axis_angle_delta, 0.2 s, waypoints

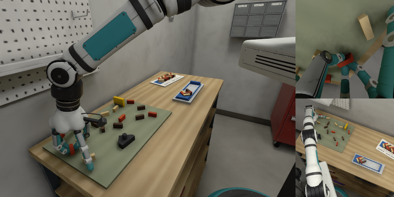R 164 760 849, 2 19 -98, -33 93 17, 11, tips 0 -13 146, 108 -35 133, 8 11 146, -7 11 146, -109 -35 132. Base. Camera -266 585 1207, 88 -16 -45, -20 -98 -3

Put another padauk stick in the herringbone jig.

position: 0.0 0.0 1.1; gripper: 0.0; thumb: 0.0 0.5 -0.3; index: -0.6 0.2 0.5; middle: -0.1 -0.3 -0.2; ring: 0.2 -0.4 -0.2; little: 0.5 0.2 0.4
base: 0.0 0.0 0.0
